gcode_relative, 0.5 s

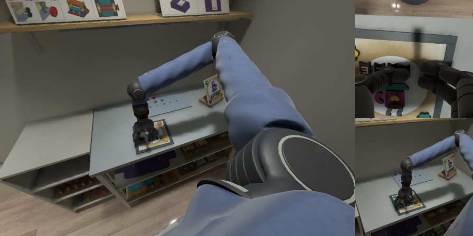R 627 -250 817, 1 5 -100, 37 93 5, 16, tips 0 -20 157, 15 18 161, -15 18 161. Camera 118 -61 1494, 54 -48 -69, -66 -75 0

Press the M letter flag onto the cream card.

G91 G1 X5.1 Y-4.7 Z17.4 A0.0 B0.0 C0.0 S20.2
M100 (thumb) 0.0 -2.4 1.6
M100 (index) 0.0 2.9 -0.9
M100 (middle) 0.0 2.9 -0.9
